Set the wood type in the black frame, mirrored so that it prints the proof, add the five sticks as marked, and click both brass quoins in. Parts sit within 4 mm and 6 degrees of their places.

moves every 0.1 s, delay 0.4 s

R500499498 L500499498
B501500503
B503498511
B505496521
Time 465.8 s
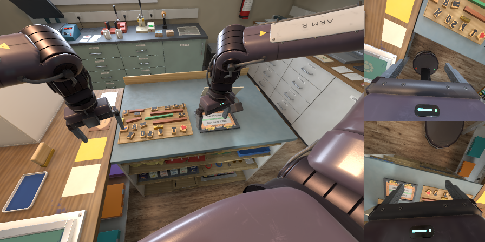C549 R531605339500600500411500455110e593510304 L435600322500600500589500545110e404515255 E473549

B508495532
B510493542
B513492550
B515491558
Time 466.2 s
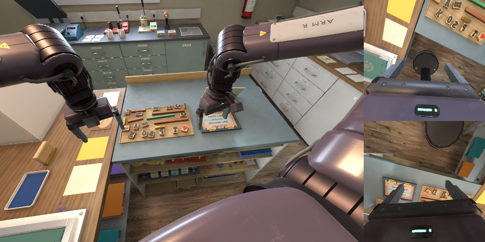C549 R531605339500600500411500455110e593510303 L435600322500600500589500545110e404515257 E473549

L499500498 B517490565
R499499498 B518489570
B519489574
B520488577
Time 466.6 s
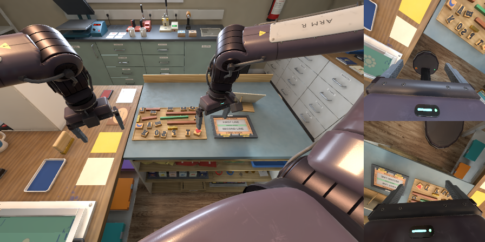C549 R531605339500600500411500455110e594510301 L435600322500600500589500545110e405515257 E473549

B520488578
B520488578
B519489576
B518489573
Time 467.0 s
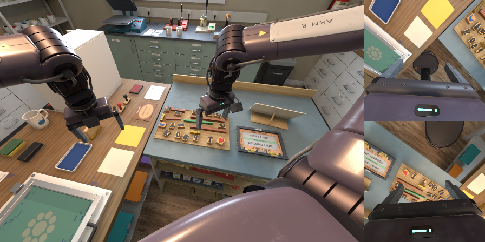C549 R531605339500600500411500455110e595510300 L434600322500600500589500545110e405515257 E473549

B517489568
B516490563
B514491555
B512493547
